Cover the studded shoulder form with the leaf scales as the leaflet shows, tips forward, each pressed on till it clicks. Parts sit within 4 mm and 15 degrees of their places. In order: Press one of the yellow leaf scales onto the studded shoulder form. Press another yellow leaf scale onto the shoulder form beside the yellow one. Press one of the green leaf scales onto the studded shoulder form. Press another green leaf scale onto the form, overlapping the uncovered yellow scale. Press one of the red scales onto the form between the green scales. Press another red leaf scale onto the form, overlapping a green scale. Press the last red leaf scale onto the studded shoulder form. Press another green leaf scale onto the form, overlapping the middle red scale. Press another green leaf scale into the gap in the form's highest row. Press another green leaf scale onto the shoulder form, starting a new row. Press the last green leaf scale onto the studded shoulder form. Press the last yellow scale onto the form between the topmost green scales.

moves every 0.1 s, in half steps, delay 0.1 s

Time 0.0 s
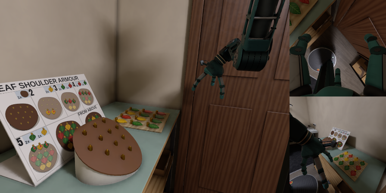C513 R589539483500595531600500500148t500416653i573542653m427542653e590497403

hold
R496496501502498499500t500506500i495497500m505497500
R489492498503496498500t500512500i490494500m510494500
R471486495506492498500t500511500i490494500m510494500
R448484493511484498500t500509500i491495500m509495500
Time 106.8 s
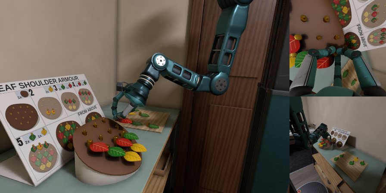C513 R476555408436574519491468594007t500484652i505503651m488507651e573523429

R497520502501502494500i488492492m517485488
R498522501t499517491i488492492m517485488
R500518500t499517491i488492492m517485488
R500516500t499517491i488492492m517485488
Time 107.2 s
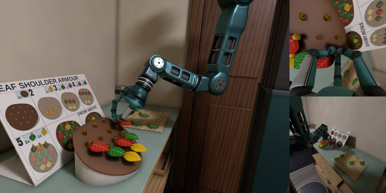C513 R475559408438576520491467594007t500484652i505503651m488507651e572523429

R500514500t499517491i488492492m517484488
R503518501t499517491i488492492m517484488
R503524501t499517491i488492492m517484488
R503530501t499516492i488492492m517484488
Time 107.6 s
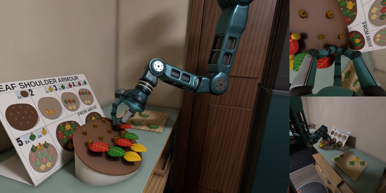C513 R475561408437575520491467594007t500484651i505503651m488507651e573523429

R504536502t499516492i488492492m516485488
R504536502t500515493i483490488
R504534502
R503522501
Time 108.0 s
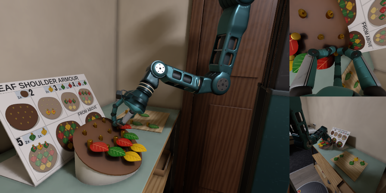C513 R475561408435574520492468594007t500485651i505503651m488507651e574523429

R501510502
R500502500
R500496500
R500494500
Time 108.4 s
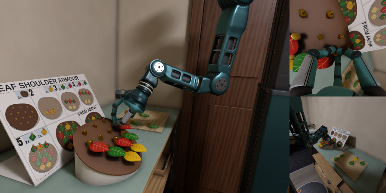C513 R475561408438576520491468594007t500484652i504502650m488507651e573523429

hold
Rt500511495i490494494m513492493
Rt500512494i489494492m515491491
Rt500510495i491495494m512493493
R500500500t500504499i497498498m505497498
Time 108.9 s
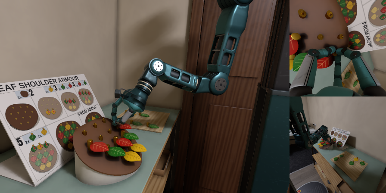C513 R475560408438576520491467594006t500484652i503502650m487507652e572523429

Rt500499500i501500500m500500499
Rt500499500i501501500m499501500
R502498499t500498500i502501500
R500490500i502501500m499501500
R501478502t500495499i507504500m495503499
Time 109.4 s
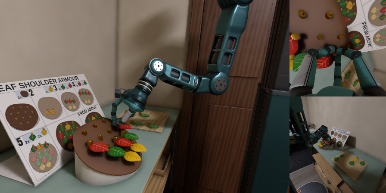C513 R475560408438576520491467594011t500481653i505503650m485509652e572523429

R506464508t500489500i517510502m489506500
R511458516t500489500i518510502
R521466537499502498500t500494500
R532480556i507504501
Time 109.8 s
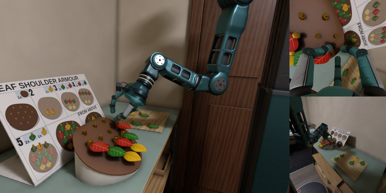C513 R477552412438576520491468594039t500470652i522513652m475514652e573523430

R542496575499502496500i503502500
R552510588
R553520594499502496500
R553528594499502496500
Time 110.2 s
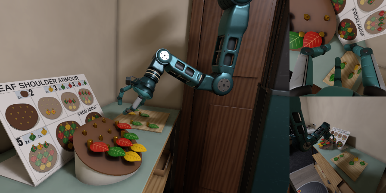C513 R486553427440577520491469595042t500470652i525514652m474515652e583524432

R552532593499502496500
R551536591
R550540589501502497500
R552546588499502496500
